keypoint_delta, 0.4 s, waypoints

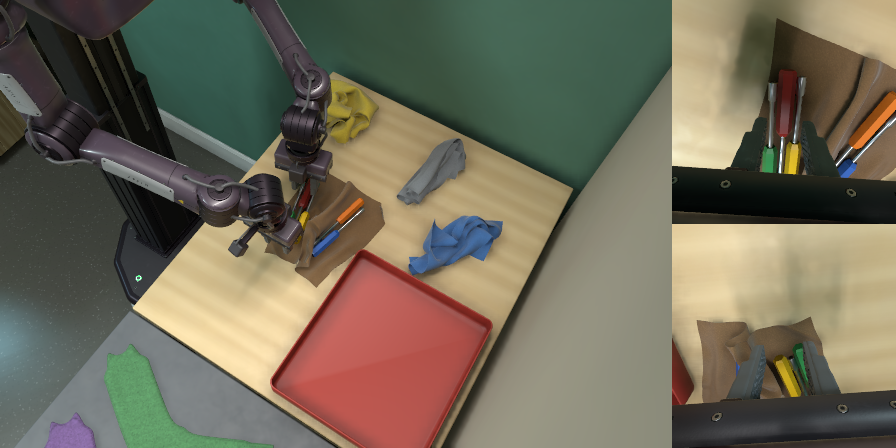R -95 1089 557, 5 99 9, -85 0 53, 36. L -45 1101 702, 0 100 -1, 95 0 -32, 33. Base. Camera 1957, 2 88 48, 100 -2 0

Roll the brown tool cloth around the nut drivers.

R500500501 L540499573482499471493499493 B500500500
